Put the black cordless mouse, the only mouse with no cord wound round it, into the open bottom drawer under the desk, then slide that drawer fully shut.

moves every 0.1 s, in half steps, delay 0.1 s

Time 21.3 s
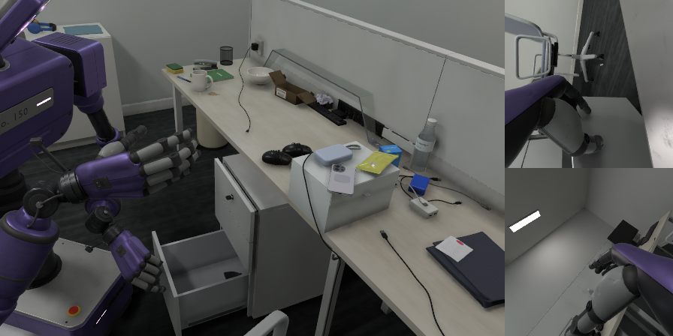C533 R444630490555484582578477442168t526481716i537682718m507683719r478684713l451681680e315747410 L417818528565574519463508593043t526466718i527370719m511424629r483430616l463432604e340748665

L520500517500496500500
L543500536500494500500
L566500553500492500500e536486525
L580500564500490500500t496504500e543482529
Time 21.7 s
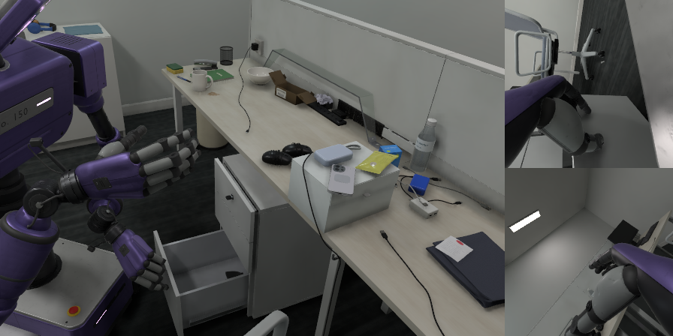C533 R444630490555484582578477442168t526482716i537682718m507683719r478684713l451681680e315747410 L421818532564574521461508592040t529463718i527370719m511424629r483430616l463432604e340748666

L589498569500488500500e542480531
L590496570498488499500i499501500e540480527
L586496570498486499500e537482523
L586496570501486498500t501499500
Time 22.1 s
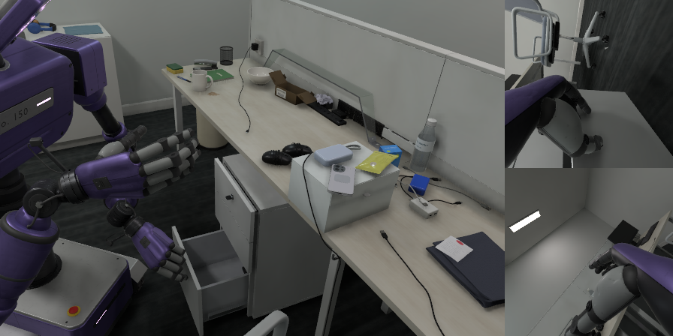C533 R444630490555484582578477442168t526482716i537682718m507683719r478684713l451681680e315747410 L438818545562575525454509588044t525467718i527369720m511424629r483430616l463432604e348743674

L589496569501486498500i499502500
L588496571501484498500
L584498569499484497500e534486509
L583498568500486496500i499502499
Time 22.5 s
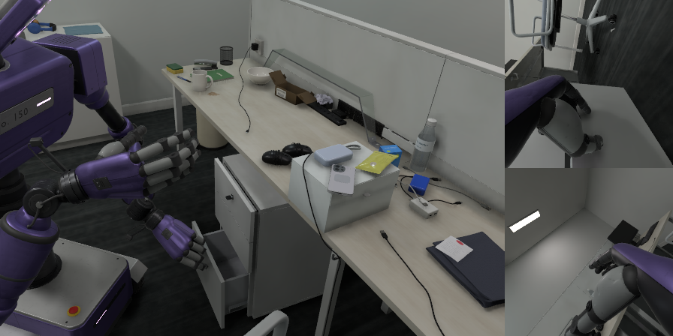C533 R444630490555484582578477442168t526482716i537682718m507683719r478684713l451681680e315748410 L456818560558575530446508584043t526466718i527370720m511424629r483430616l463432604e354739680

L572498559502488497500
L559498549501490498500
L543498534501492498500i499500500
L529498525
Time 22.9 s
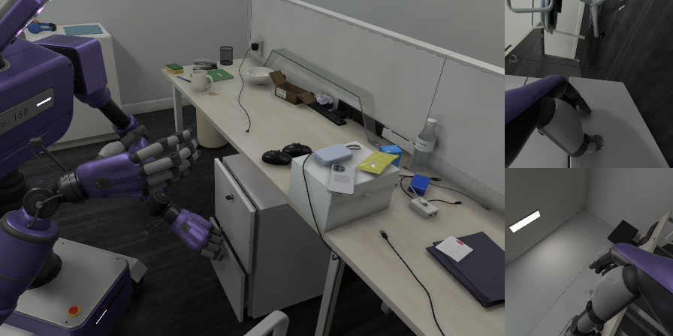C533 R444630490555484582578477442168t526482716i537682718m507683719r478684713l451681680e315748410 L471818573556575535439509579042t526466718i526372719m511424629r483430616l463432604e360735683

L513500513i499499500
L504498505499498497500i501499500
Li501499501
hold
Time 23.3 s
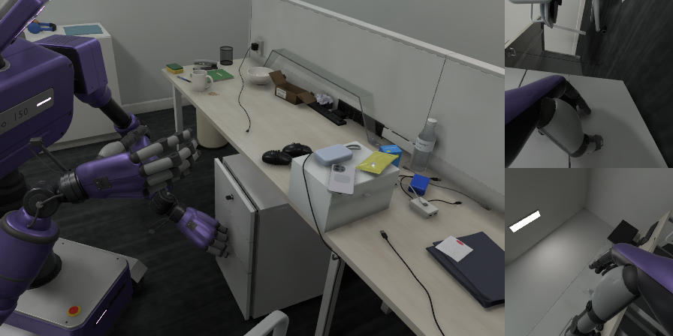C533 R444630490555484582578477442168t526481716i537682718m507683719r478684713l451681680e315748410 L475818577555575536438509578042t526466718i526371719m511424629r483430616l463432604e361735684

L494498499i500498501
L474494489i499498500
L451488477
L430478468e480518483
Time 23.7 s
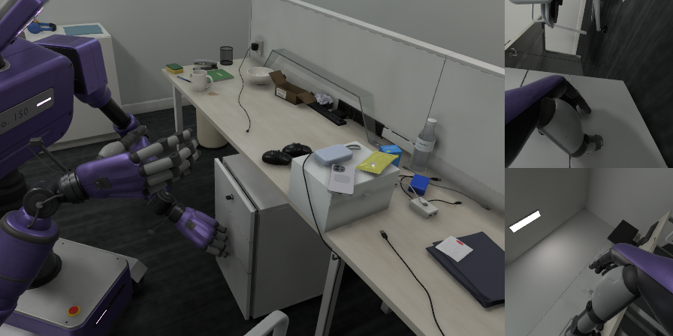C533 R444630490555484582578477442168t526482716i537682718m507683719r478684713l451681680e315748410 L473817576556575536438509578043t526466718i527370720m511424629r483430616l463432604e360735684

L421470465e477518481
L417462463e474520477
L422454463e476520474
L432454469e483518475
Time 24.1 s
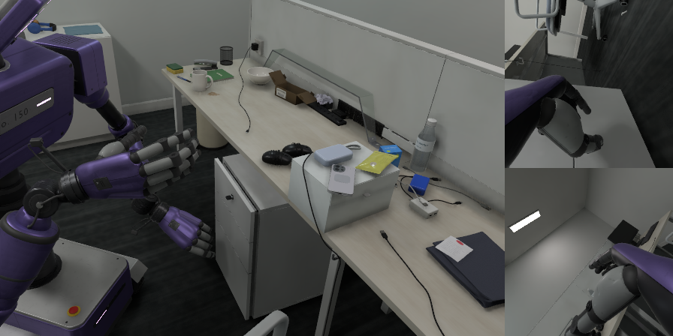C533 R444630490555484582578476443168t526481716i537682718m507683719r478684713l451681680e315748410 L457811568556575535438511578043t526466718i526370720m511424629r483430616l463432604e352738683

L449458476
L471476486
hold
hold
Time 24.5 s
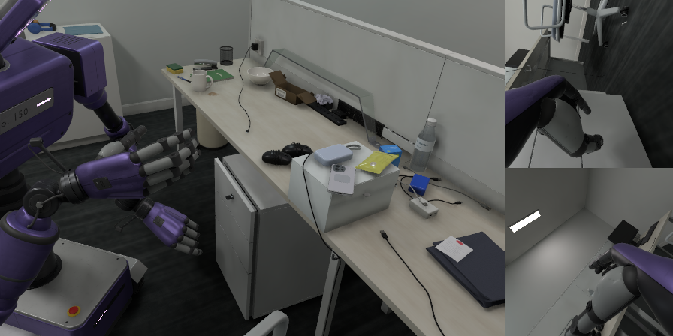C533 R444630490555484582578476442168t526481716i537682718m507683719r478684713l451681680e315748410 L446802563556575535438510578043t526466718i526370720m511424629r483430616l463432604e348740680

hold
hold
hold
L497498501
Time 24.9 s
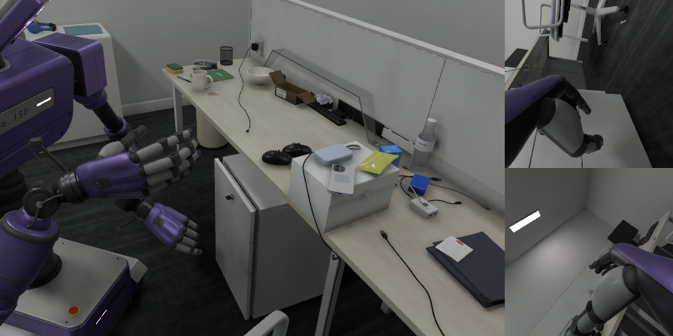C533 R444630490555484582578477442168t526482716i537682718m507683719r478684713l451681680e315748410 L446803563556575536437509577043t526466718i526370720m511424629r483430616l463432604e348740680

L496496500
hold
hold
hold
hold
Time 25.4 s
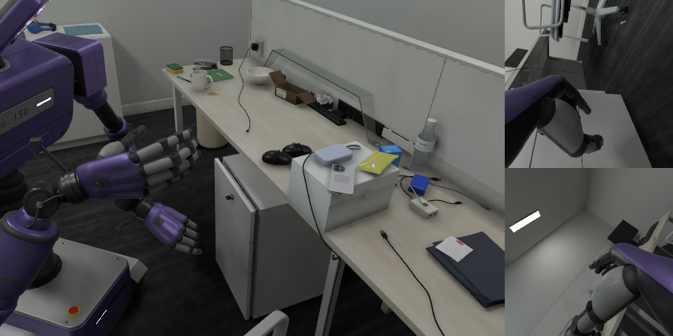C533 R444630490555484582578477442168t526482716i537682718m507683719r478684713l451681680e315748410 L446802563556575536437509577043t526466718i526370720m511424629r483430616l463432604e348740680

hold
hold
hold
hold
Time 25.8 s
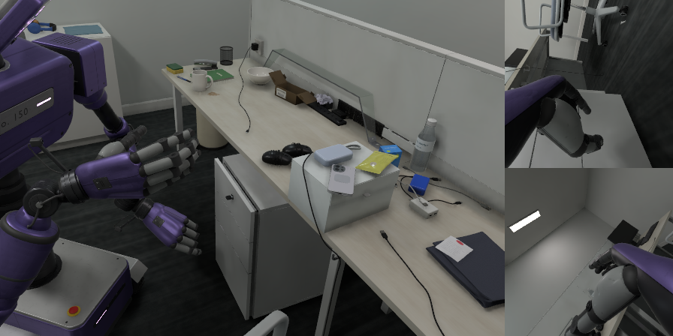C533 R444630490555484582578477442168t526482716i537682718m507683719r478684713l451681680e315748410 L446802563556575536437509577043t526466718i526370720m511424629r483430616l463432604e348740680

hold
hold
hold
hold
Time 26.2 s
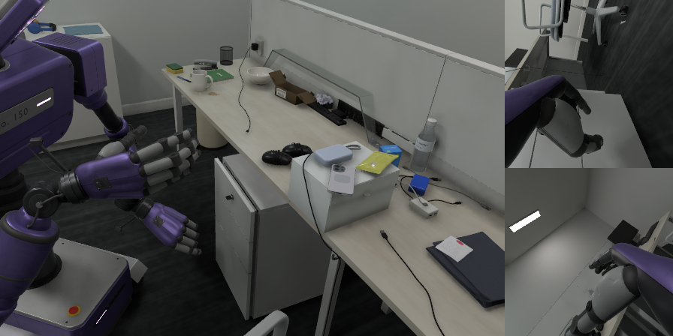C533 R444630490555484582578477442168t526481716i537682718m507683719r478684713l451681680e315748410 L446802563556575536437509577043t526466718i526370720m511424629r483430616l463432604e348740680

done
